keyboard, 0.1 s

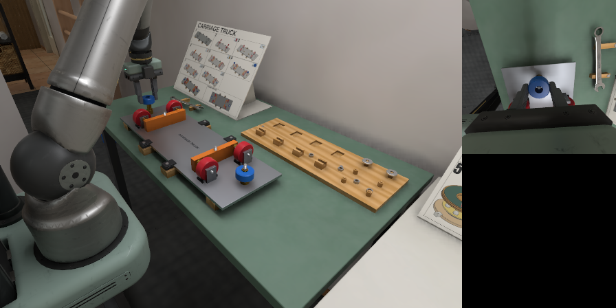R -277 365 899, 0 100 0, 77 0 64, 42. Base. Camera 423, 1 55 84, 100 -1 0

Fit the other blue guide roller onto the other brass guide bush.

> f5 x9
